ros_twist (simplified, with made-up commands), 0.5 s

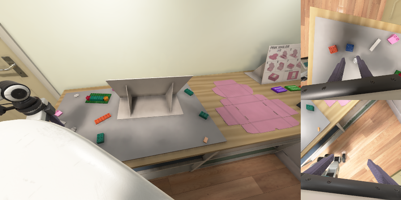R 331 -360 307, 0 0 -100, -17 -99 0, 128. L 143 561 76, 0 1 -100, 51 86 0, 43. Base. Head 30 46. Camera 140 40 563, 60 35 -72, 50 -87 0

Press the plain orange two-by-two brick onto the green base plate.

right_twist: {linear: {x: 0.000, y: 0.000, z: 0.000}, angular: {x: 0.00, y: 0.00, z: 0.00}}
right_gripper: {position: 0.128}
left_twist: {linear: {x: -0.142, y: -0.064, z: -0.030}, angular: {x: 0.00, y: 0.00, z: 0.26}}
left_gripper: {position: 0.043}
cmd_vel: {linear: {x: 0.000, y: 0.000}, angular: {z: 0.000}}
head: {pan: 0.00, tilt: 0.00}
